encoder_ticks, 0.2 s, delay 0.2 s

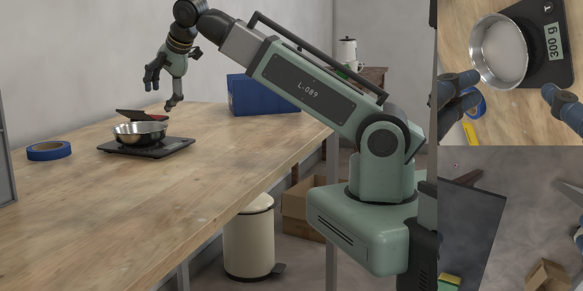R joints 25 118 4 0 -113 -90, 408 -337 931, 8 -4 -100, 42 91 0, 126, tips 0 -75 146, 12 74 147, -12 74 147. L joints 55 123 55 18 -92 -27, 409 553 1035, 54 23 -81, -75 -32 -58, 58, tips 0 39 145, 12 -36 146, -12 -36 146. Torso joints 466. Camera -823 786 1238, 92 -28 -26, -30 -95 -5
2332,3391,4,2047,763,1021,126,0,-75,146,12,74,147,-12,74,147,2675,3447,55,2254,1007,1746,58,0,39,145,12,-36,146,-12,-36,146,466

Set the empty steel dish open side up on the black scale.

2332,3391,4,2047,763,1021,126,0,-75,146,12,74,147,-12,74,147,2685,3490,68,2259,958,1752,57,0,38,145,12,-37,146,-12,-37,146,466
